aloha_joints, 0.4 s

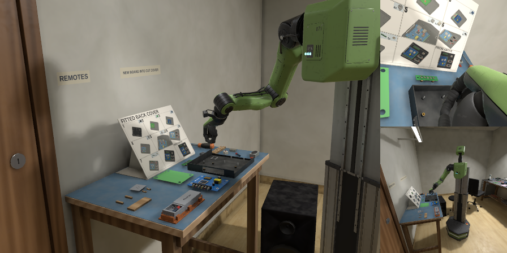R joints -19 40 119 -102 101, 308 -424 148, 1 -1 -100, 3 -100 1, 0, tips 18 39 106, 20 51 107, 7 44 68, -10 42 60. Torso joints 912. Base. Camera 808 837 534, -30 -93 -22, -95 32 -3
[-0.334, 0.695, 2.070, -1.780, 1.764, 0.00, 0.018, 0.039, 0.106, 0.020, 0.051, 0.107, 0.007, 0.044, 0.068, -0.010, 0.042, 0.060, 0.912, 0.000, 0.000, 0.000]

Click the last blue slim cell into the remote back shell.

[-0.328, 0.691, 2.066, -1.781, 1.758, 0.00, 0.018, 0.041, 0.105, 0.020, 0.049, 0.106, 0.007, 0.044, 0.067, -0.010, 0.042, 0.061, 0.912, -0.003, 0.000, -0.040]
